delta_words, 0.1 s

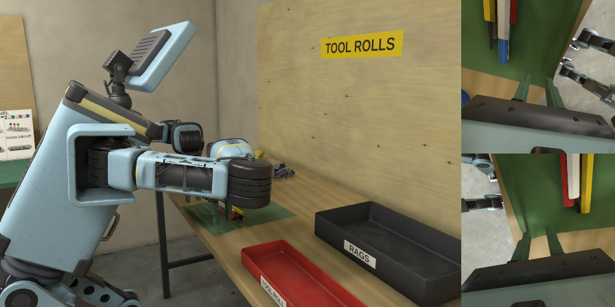R -37 463 1052, -1 100 1, 85 0 52, 32. L -145 461 1231, 0 100 -1, -86 0 -51, 30. Base. Camera 501, -1 24 97, 100 2 0

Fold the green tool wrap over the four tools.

R left 2 down 2 near 1 L left 1 down 2 near 1 B500500500
